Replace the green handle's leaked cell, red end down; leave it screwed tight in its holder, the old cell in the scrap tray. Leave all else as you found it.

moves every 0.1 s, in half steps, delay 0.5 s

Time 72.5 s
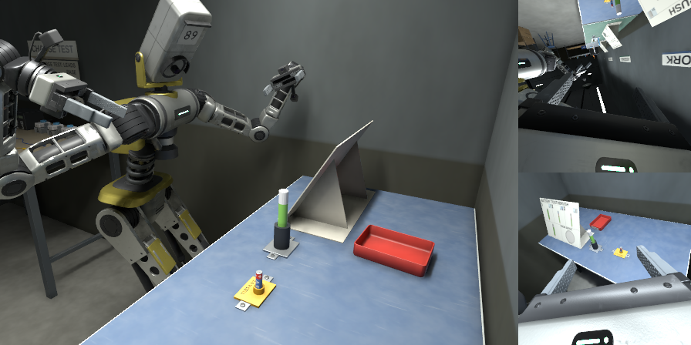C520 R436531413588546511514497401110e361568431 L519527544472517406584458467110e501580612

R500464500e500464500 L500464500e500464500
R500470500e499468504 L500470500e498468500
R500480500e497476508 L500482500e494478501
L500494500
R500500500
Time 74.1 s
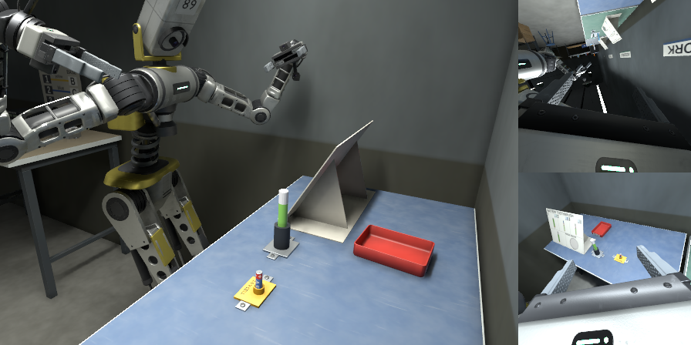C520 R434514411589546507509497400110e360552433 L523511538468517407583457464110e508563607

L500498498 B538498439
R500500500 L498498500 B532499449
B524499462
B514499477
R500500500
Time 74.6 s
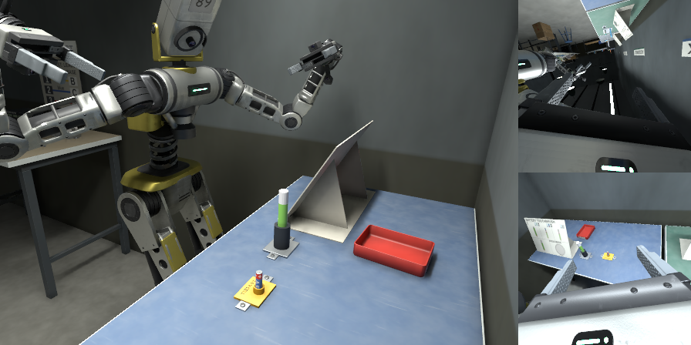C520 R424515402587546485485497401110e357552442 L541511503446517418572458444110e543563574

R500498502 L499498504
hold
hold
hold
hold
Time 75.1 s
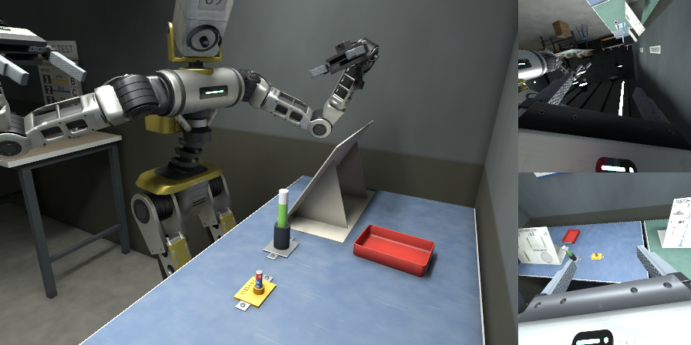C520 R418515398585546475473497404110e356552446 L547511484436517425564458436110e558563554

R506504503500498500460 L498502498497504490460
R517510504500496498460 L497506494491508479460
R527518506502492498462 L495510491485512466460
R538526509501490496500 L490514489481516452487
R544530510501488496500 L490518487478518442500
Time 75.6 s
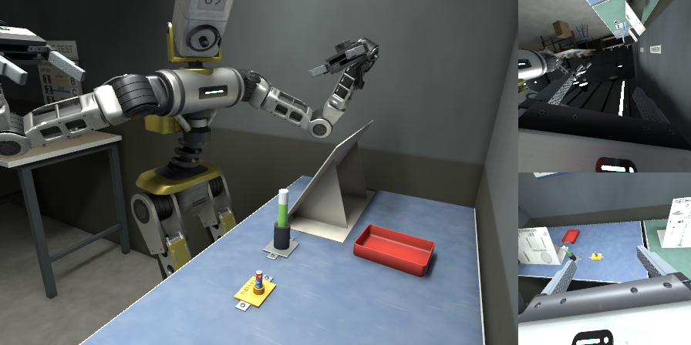C520 R418515399585546475473497404110e356551446 L547511485436517425564458436110e557563555

R546530510501486496500 L492518485476520441500
R546530510501486496500 L492518483476522441500e508478497
R546530512501488496500 L492518485475520439500e508478503
R546530512501488496500 L494516487475520439500e509478507
R546530510501488494500 L494516485475522439500e509478509
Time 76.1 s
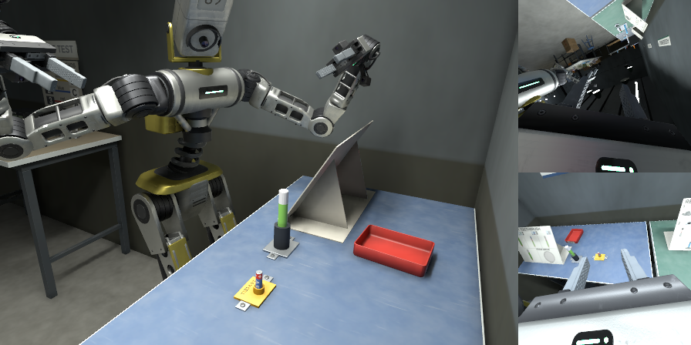C520 R425519400588544481479498402058e357555447 L545513483435528429540433438059e558560551

R546530510503486495500 L494516483475522439500e506484503
R544530512501486496500 L494516483476520441500
R546530512501488496500 L496514482476520441500
R546532512501488496500 L496514482475522439500
R546532510501486496500 L496516482475522439500
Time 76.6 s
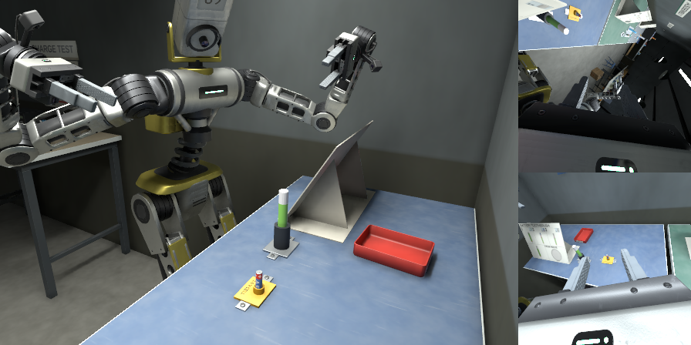C520 R438528403591541492492500400058e359558447 L543518479443547432483413454059e560554551

R544530510501486496500e508508487 L494516483476524441500
R544530512501488496500e510506484 L492518483480530444500
R546530512501488496500e508502483 L490520483487536447500
R546530510501488496500e509498481 L488524486493542450500
R544530510501488496500e509498479 L486528486497546452500e503476495
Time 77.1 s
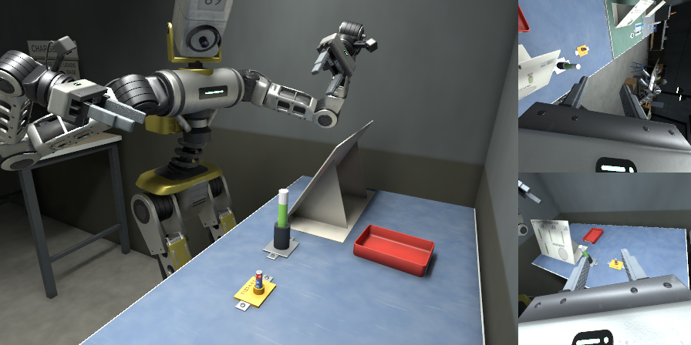C520 R451536406593537505504502400058e360560445 L541522474460559430430431483059e561553549

R544530510501488496500 L486528486499548452500e508470497
R544530510503488495500 L488528488499550452500e507466495
R542532512503486495500 L488528486499550452500e505468491
R541534517501486496500 L488528488499548452500e502476488
R537534521501488496500 L488528488499548452500e499480480
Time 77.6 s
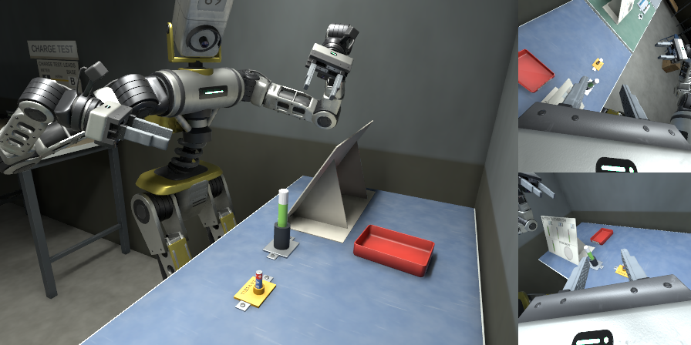C520 R463545409593533517517503401058e363560439 L539528469468567432405474519059e561551546

R534536524501488496500 L490526485499548452500e503472490
R532536524501486494500e511488478 L490526485499548452500e505468489
R532538524501486496500e508478473 L492526485499548452500
R532538526501488496500e512472468 L490526483500550454500
R532536526501488496500e517468463 L490526483500550456500
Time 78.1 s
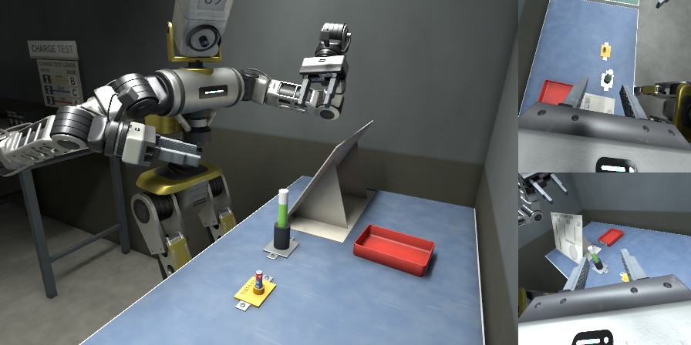C520 R475554413591528529530504405058e366559432 L535536466474580446422516561059e562543543

R532536526501486496500e524454454 L488528484500554460500
R532536526501486494500e534424441 L486532484504558467500
R532538524501486496500e549410433 L484536484507560475500
R532540526501486496500e566422434 L480538487509562481500
R532538526501488494500 L480538487512566484500
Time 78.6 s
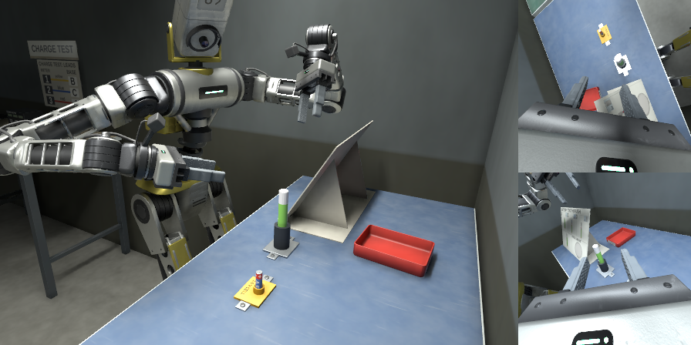C520 R484564420588524541541504409058e370553424 L532543461489588454472541587059e561538539

R532538524501488496500 L480538487512566484500
R532536524501486496500e581478456 L480540487512566484500
R534536524501486494500e574500467 L480538487512566484500e488482473
R532536526501488494500e569514474 L482536486512566482500e488476473
R532536526503488495500e564522481 L484536486510566483500e483486468
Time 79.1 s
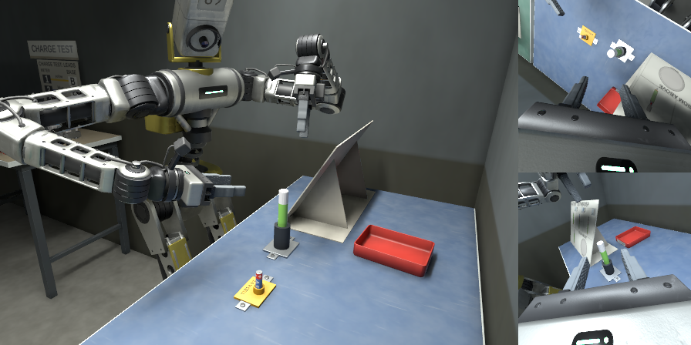C520 R493574427583519553553503416058e385533407 L528553457490593465533537587059e559539532

R532538524501488496500e561530486 L484540486512566484500e479496463
R530538526501486496500e557534490 L484538486512564484500e476496461
R530534524501488496500e552536495 L484536486510562484500e481478464
R527532522501488496500e544536498 L488532488510558484500e480476470
R521526517502492498500e530528500 L490524489507544489500e481490476
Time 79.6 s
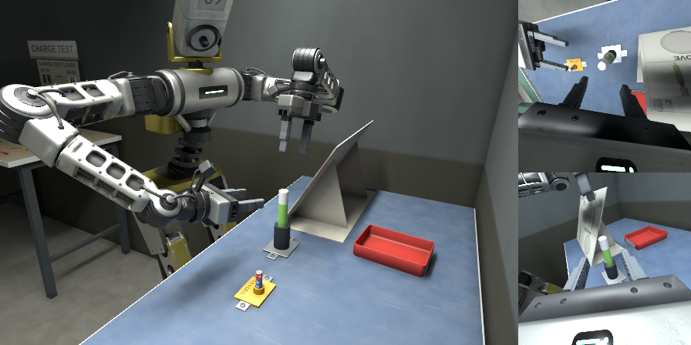C520 R502585434576515563564502423058e405533398 L523564453489598484583518552059e555536523

R514518510500496498500e520520501 L493516493505528493500e488498486
R505506505500498498500e508510501 L498506498502514498500
R500502502
L500500500
hold
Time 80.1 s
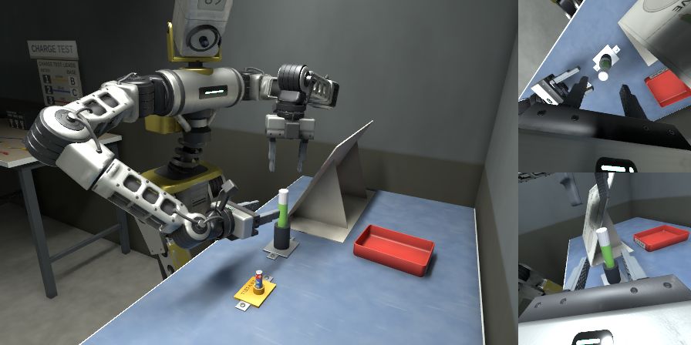C520 R510594440568510572573500431058e418542397 L519573450498600499600502498059e549532514

R502500500500500500485 L500502500500500500484
R507502505 L500510498
R514506514 L500522498
R526510525 L502538498
R535512532 L502550498
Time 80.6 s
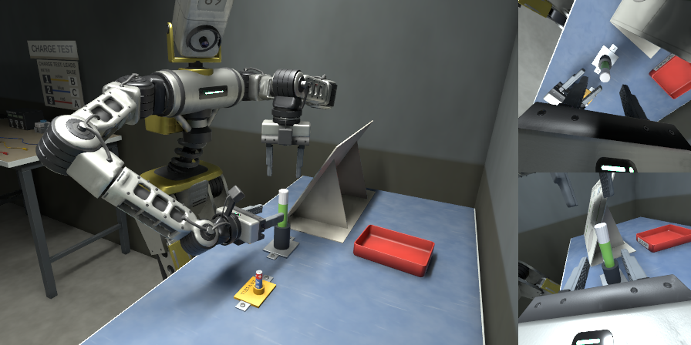C520 R511596441568510573573500432058e419543397 L518575449500600500599500489059e548532514

R535512536 L502554498
R533508532 L502550498
R524506525 L500536500
R514502516 L500522500
R507502507 L500510500
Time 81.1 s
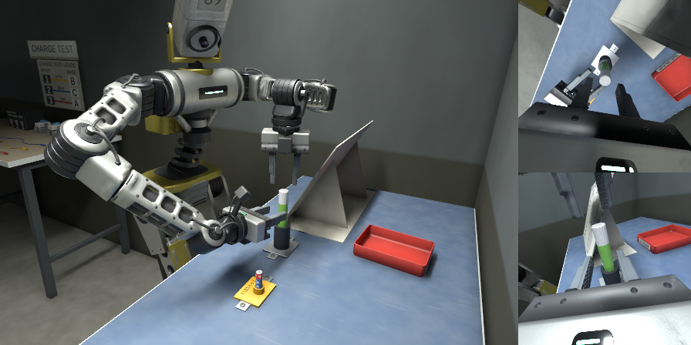C520 R516598446567509573574500432043e425546397 L518583449500600500599500489043e548537514

L500504500
R500500500
R498498500500500500460 L500500500500500500460
R500500500500500500460 L500500500500500500460
R500500500500500500462 L500500500500500500472
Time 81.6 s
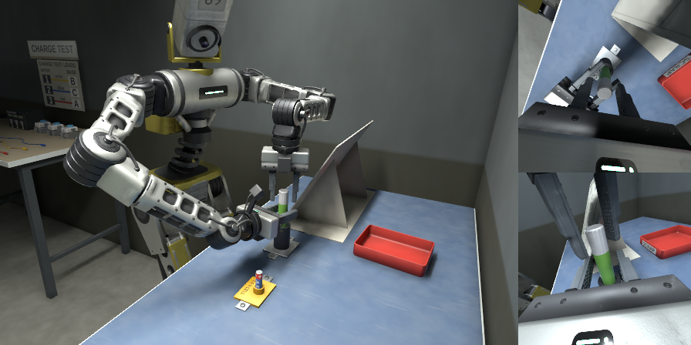C520 R522599452567510573574500432043e430549398 L518591448499600500599501489043e548541514

hold
hold
hold
hold
hold
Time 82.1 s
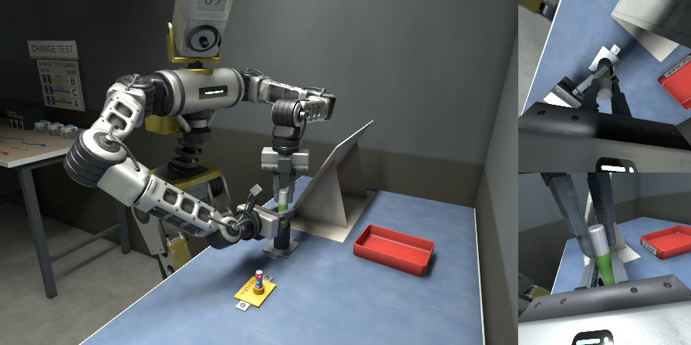C520 R522599452568510573574500432023e430549398 L518591448500600500599500489023e548541514

L500500500500472500500
L500500500500440500500
L500498500500416500500
L500498500500400500500e497502496
L500500500500392500500
L500500500500390500500
L500498500500390500500
L500498500500390500500
L498500498500390500500e498506500
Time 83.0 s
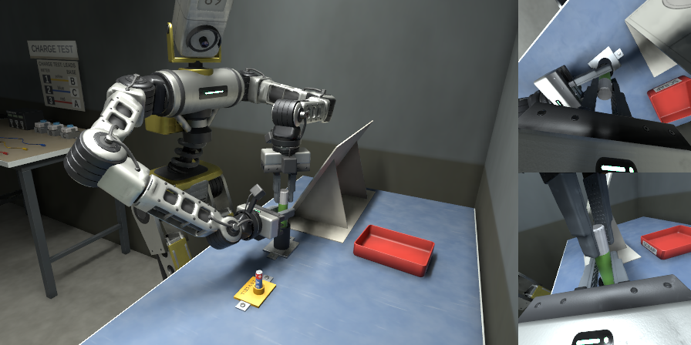C520 R522599452567510573574500432023e430549398 L518591448500600500593500537023e548543514

L498498498500390500500
L500500500500390500500
L500500500500390500500
L500500500500390500500
L500498498500390500500
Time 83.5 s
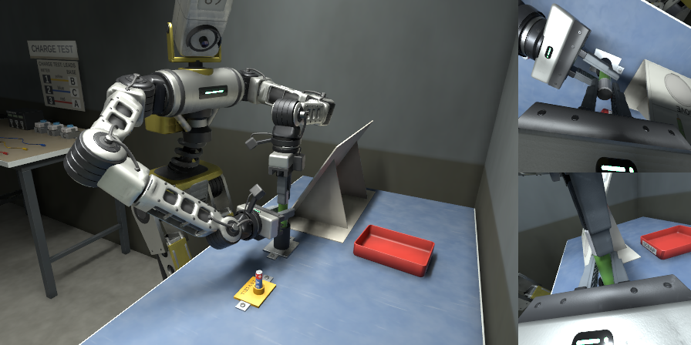C520 R522599452567509573574500432023e430549398 L519591448500600500516500599023e547545514

L500500498500390500500e496510499
L500500500500390500500e505492503
L500500500498390500500
L500500500498390500500e500502500
L500498498500390500500
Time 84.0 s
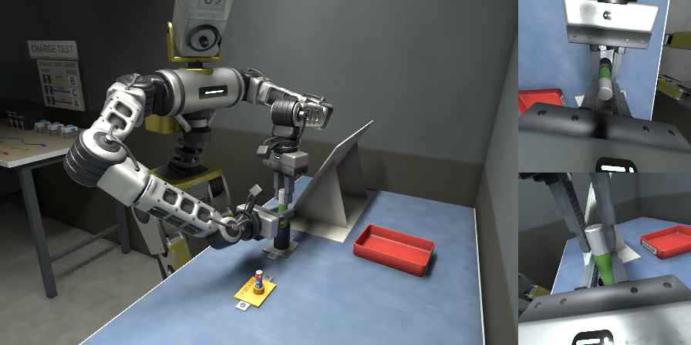C520 R522599452568509573573500432023e429549398 L518591448501600500423500564023e546549514

L500498498500390500500e502490500
L500500498498390500500
L500500500498392500500
L500500500500390500500e500498498
L502500498500390500500e504486499
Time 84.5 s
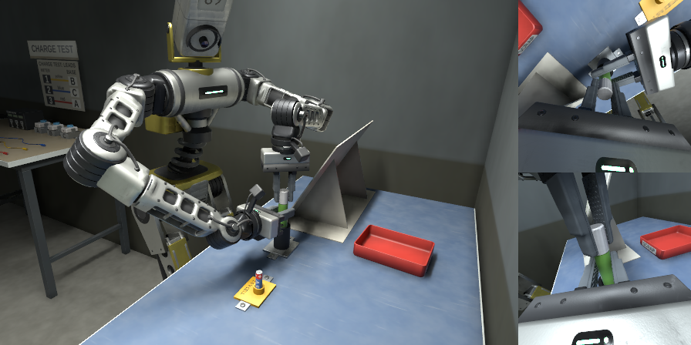C520 R522599452568510573573500432023e429549398 L518591449500600500406500466023e546549514

L502500500500390500500
L502500500498394500500
L500500500500420498500
L500500500500450500510
L500500500500474500500
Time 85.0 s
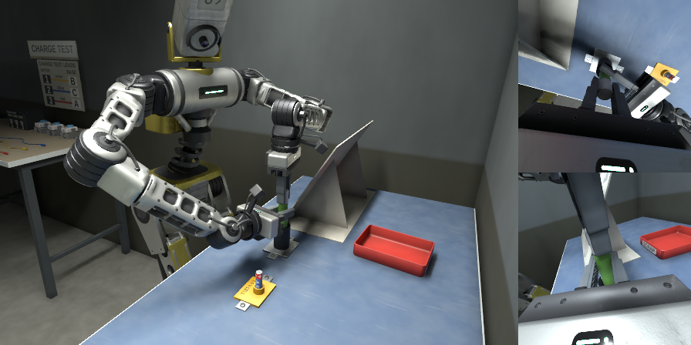C520 R522599452568509573573500432023e430549398 L518591448500600501482501402023e546548514

hold
hold
L500500498500508500500
L500500500500548500500e504488499
L500500500500588500500
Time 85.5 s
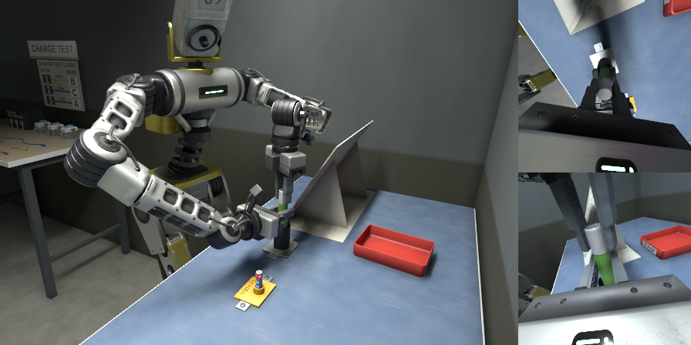C520 R522599452567509573574500432023e430549398 L518591448500600500552500415033e545550514

L502500500500606500500
L500500500500610500500
L500500500500610500500e506482501
L500500500500610500500
L502498500500608500500
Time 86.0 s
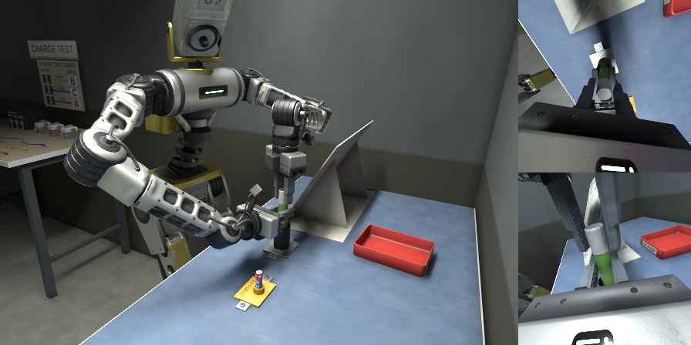C520 R522599452567510573574500432023e430549398 L518591448500600500531500405033e546549514

L500500500500608500500
L500500500500610500500
L500500500500610500500e504482501
L500500500500610500500
L500500500500610500500
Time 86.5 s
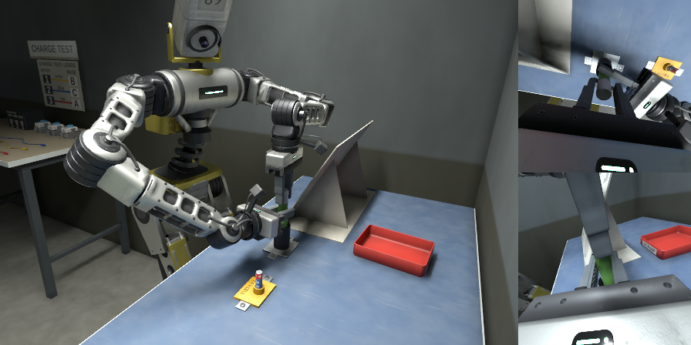C520 R522599452567510573574500432023e430549398 L518591448500600500435500424033e547545514

L500500500500610500500
L500500500500610500500
L500500500500610500500
L500500500500610500500
L500500500500608500500e502488500
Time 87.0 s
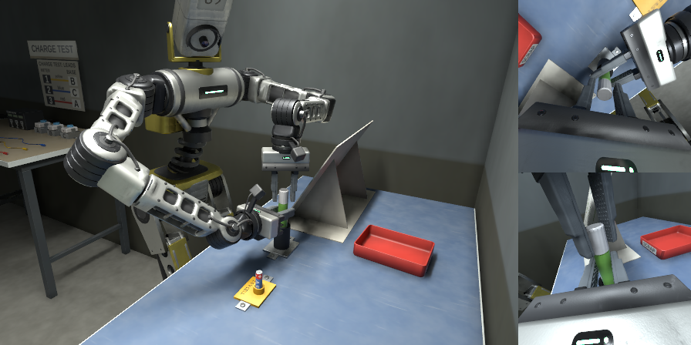C520 R522599452568510573573500432023e430549398 L518591448500600500402500518033e548542514

L500500500500602500500
L500500500500564498500
L500500500500522500500
hold
L500500500500500500467
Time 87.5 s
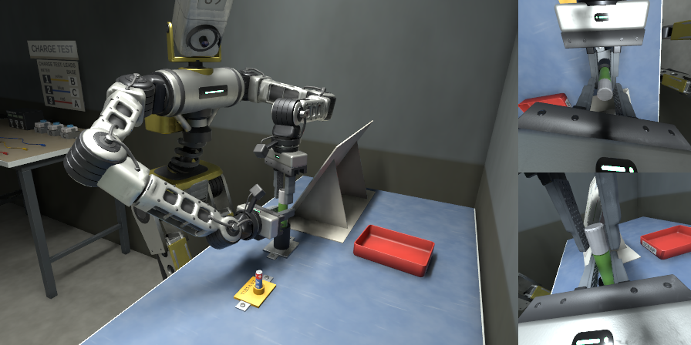C520 R522599452568510573573500432023e430549398 L518591448500600500465500594033e548540514

hold
hold
hold
L500500498500492500500
L500500498500454500500
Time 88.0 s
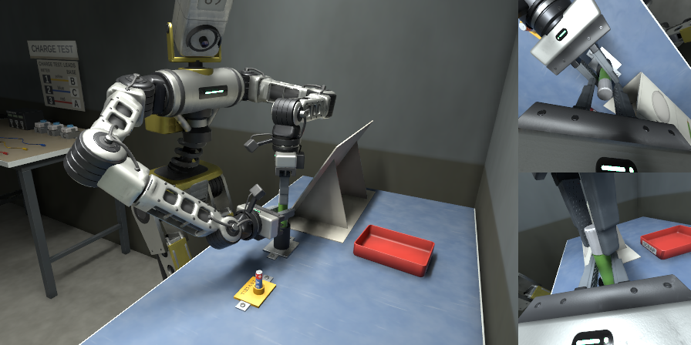C520 R522599452568510573574500432023e430549398 L518591448500600500504500600033e548539514

L500500500500412500500
L500500500500394500500e500504502
L500500500500390500500
L500500500500390500500
L500500500500390500500
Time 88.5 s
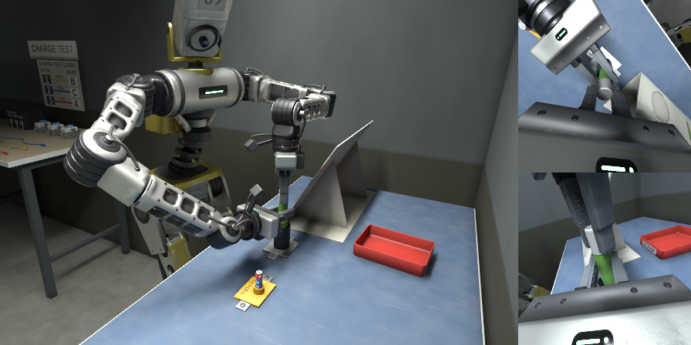C520 R522599452568509573573500432023e430549398 L518591448500600500497500600023e548540514

L500500500500390500500e498508498
L500500500500390500500
L500500500500390500500
L500500500500390500500e498508500
L500500500500390500500
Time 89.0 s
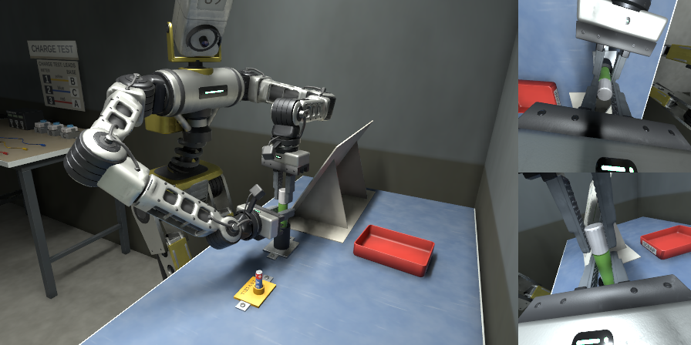C520 R522599452567510573574500432023e430549398 L518591448500600500414500551023e548542514

L500500500500392500500
L500500500498392500500e500508502
L500500500498390500500
L500500498500390500500
L500500498500390500500
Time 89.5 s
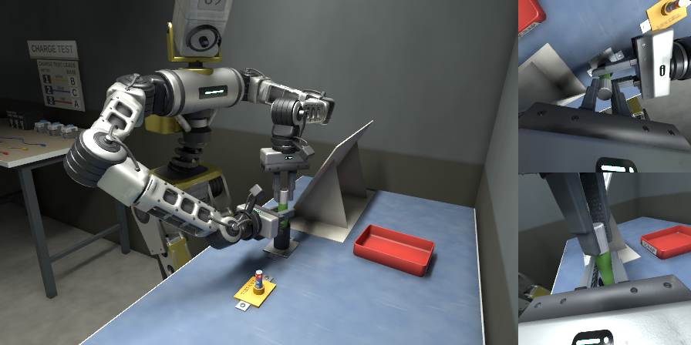C520 R522599452567510573574500432023e430549398 L518591448500600500412501452023e547544514

L500500500498390500500
L500500500498398500500e498510502
L500500500500436500500
L500500498500478500500
hold
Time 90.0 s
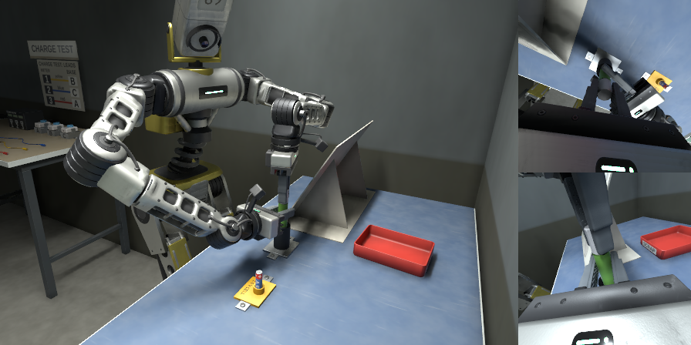C520 R522599452568509573574500432023e430549398 L518591448500600501496501400023e546548514

hold
L500500500498500500510
hold
hold
hold
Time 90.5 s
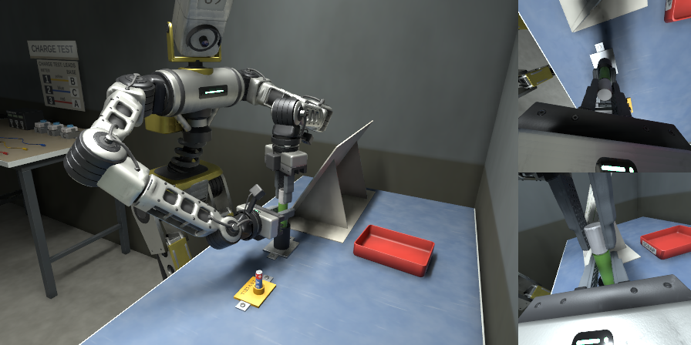C520 R522599452568510573573500432023e430549398 L518591448500600501553500415023e546549514

L500500500500524500500
L500500500502566500500
L500500500502594500500
L500500500500604500500
L500500500500606500500
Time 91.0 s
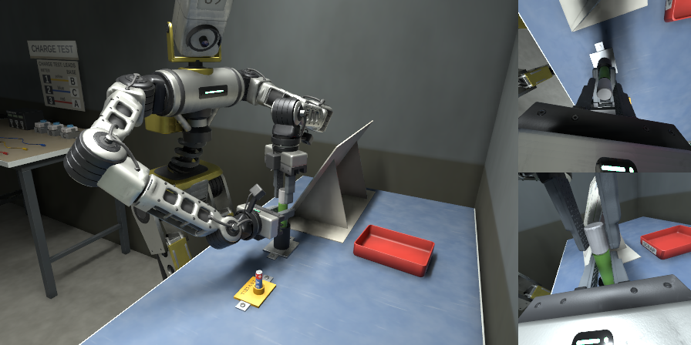C520 R522599452567510573574500432023e430549398 L518590448500600500553500415033e546549514

L500500500500606500500e506482501
L500500500500604500500
L502500500500604500500
L500500500500606502500
L500500500500606500500
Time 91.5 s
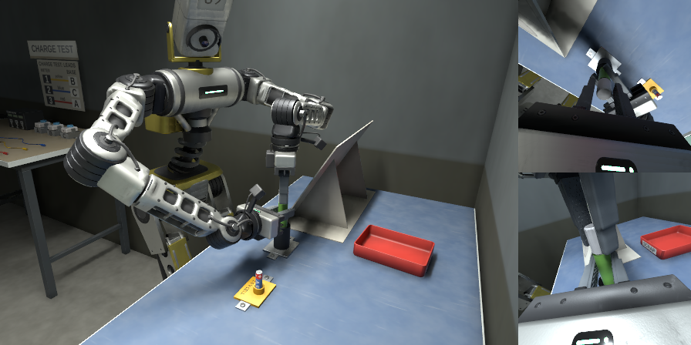C520 R522599452567510573574500432023e430549398 L518591448500600500474500403033e546547514

L500500500500604500500
L500500500500604500500e502484498
L500500500500606500500
L500500500500606500500
L500502500500606500500
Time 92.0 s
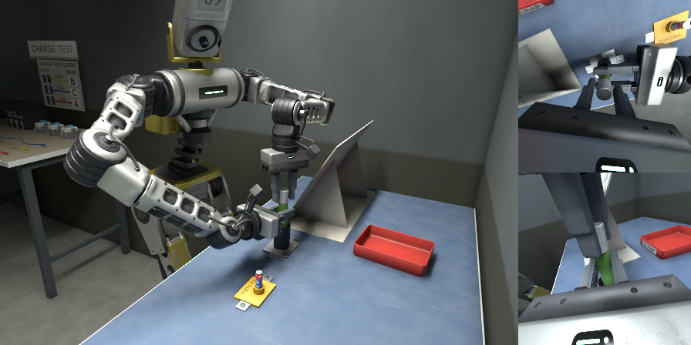C520 R522599452567510573574500432023e430549398 L518591448500600500405500469033e547544514

L500500500500606500500
L500498500500604500500
L500500500500604500500e502488500
L500500500500606500500
L500500500500606500500
